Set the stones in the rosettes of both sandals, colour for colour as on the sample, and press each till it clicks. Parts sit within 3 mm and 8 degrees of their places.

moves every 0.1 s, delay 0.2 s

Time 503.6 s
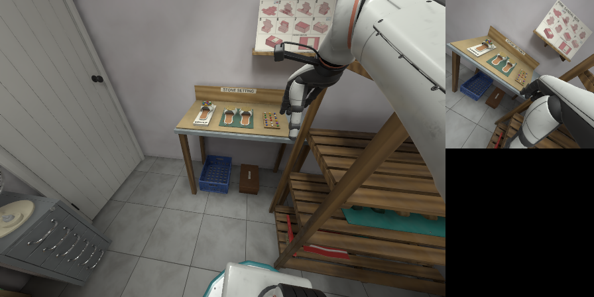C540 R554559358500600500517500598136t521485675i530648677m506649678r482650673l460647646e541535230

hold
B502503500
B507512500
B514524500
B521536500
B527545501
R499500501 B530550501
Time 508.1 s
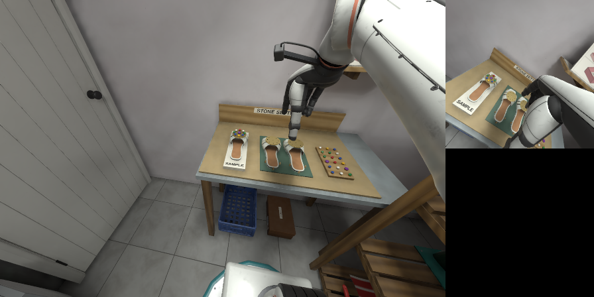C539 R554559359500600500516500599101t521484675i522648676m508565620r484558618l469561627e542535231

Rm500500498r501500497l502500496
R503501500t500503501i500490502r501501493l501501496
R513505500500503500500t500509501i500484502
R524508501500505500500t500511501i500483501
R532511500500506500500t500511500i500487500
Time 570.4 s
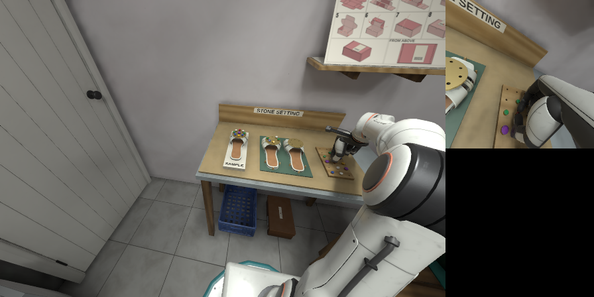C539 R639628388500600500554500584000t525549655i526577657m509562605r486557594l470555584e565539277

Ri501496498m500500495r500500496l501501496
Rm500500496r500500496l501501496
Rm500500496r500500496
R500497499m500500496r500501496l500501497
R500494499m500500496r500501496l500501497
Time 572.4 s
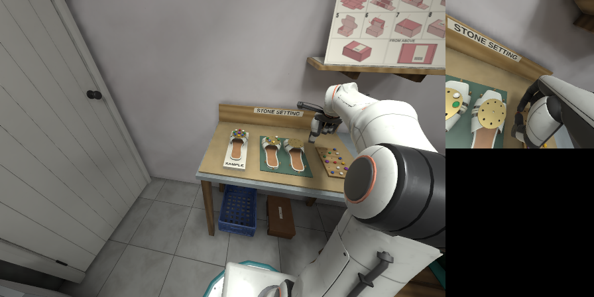C539 R607608401501600500554499584000t524550655i527577657m509563592r486559582l469559574e555536275

R455501518
R456503518
R457505517
R465507513
R474507509
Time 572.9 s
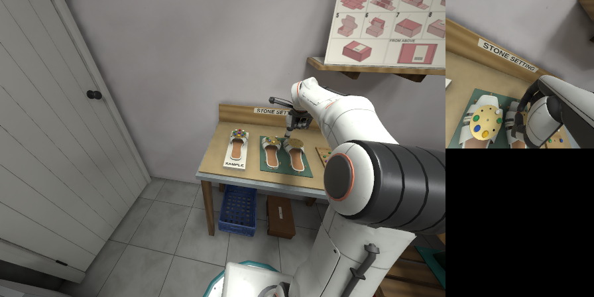C539 R582608412500600500553500585000t524550655i527577657m509563592r486559582l469559574e550537279

R485506506
R491505503
R496505501
R499503500
R500501499
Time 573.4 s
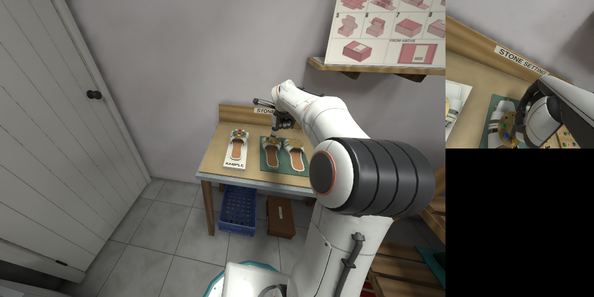C539 R569612417500600500553500585000t524550655i527577657m509563592r486559582l469559574e547539283

hold
hold
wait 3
R501499499
R502499499
hold
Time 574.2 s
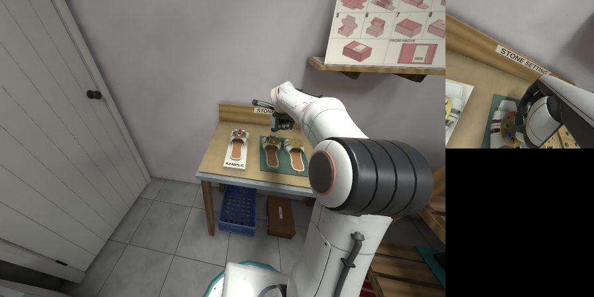C539 R569613417500600500553500585000t524550655i527577657m509563592r486559582l469559574e547539283

hold
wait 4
R499501500
R498503501
R498503500
R500502499
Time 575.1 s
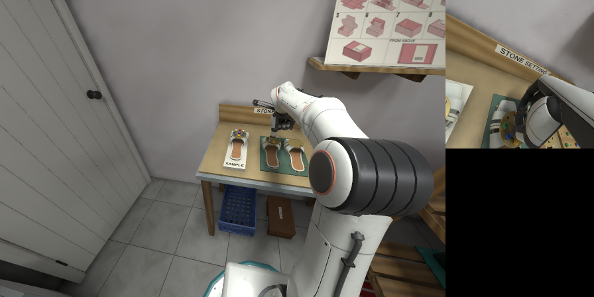C539 R569613417500600500553500585000t524550655i527577657m509563592r486559582l469559574e547539283

hold
R500501499
R500501498t502506498i500497498r500501499
R500501498
hold
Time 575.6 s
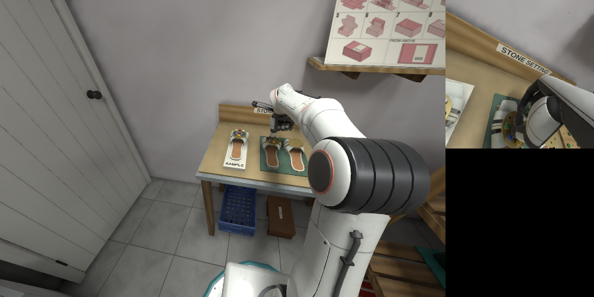C539 R568615417500600500553500585000t524550655i527577657m509563592r486559582l469559574e547539284

hold
hold
hold
Rt501503498i501497499
R500499499t500501500i500499500
R500498499t500499500i500501500
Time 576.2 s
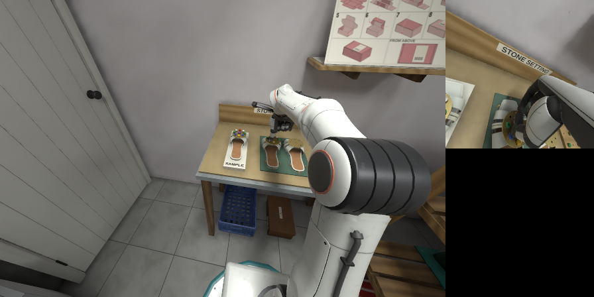C539 R568615417500600500553500585000t525551655i526578657m509563592r486560582l469559574e547539284

R500497499t500498500
R501496499t500497500i500503500
R501494499t500494500i499508500m500500503r500499502l500499502
R503491497t500496500m500501506r500500505l500500504
R507490495t499499500m500500509r500499505l500499505
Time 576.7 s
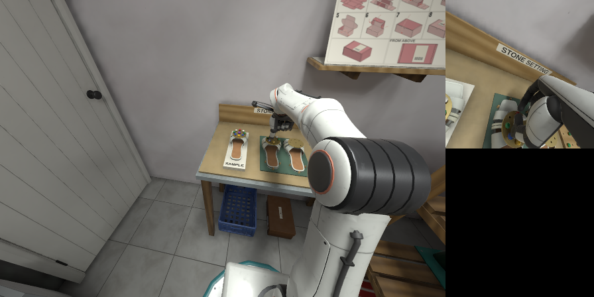C539 R568614417500600500553500585002t525549655i526580657m509563592r486560582l469559574e547539284

R513490491m500501506l500499505
R518492486m500500503r500500503l500499503
R526492480m500500503r500500503l500500502
R532492476l501500502
R537493473m500500503r500500503l501500502
